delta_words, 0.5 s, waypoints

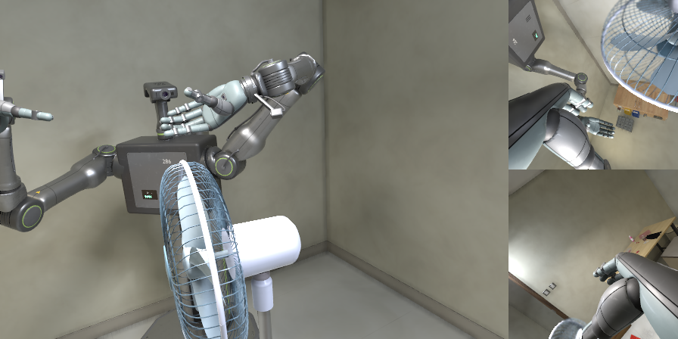R -500 54 728, 93 16 -32, -32 -4 -95, 114, tips 18 -13 147, 25 124 148, 5 125 149, -15 125 145, -33 123 122. L -171 70 773, -77 -14 -62, 55 -64 -54, 114, tips 18 13 147, 25 -124 148, 5 -125 149, -15 -125 145, -33 -123 122. Camera 1460, -2 26 97, 100 7 0

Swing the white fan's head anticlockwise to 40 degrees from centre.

R right 0 tipaway 0 L right 1 down 3 near 36 tipaway 16 ccw 14 tipleft 24
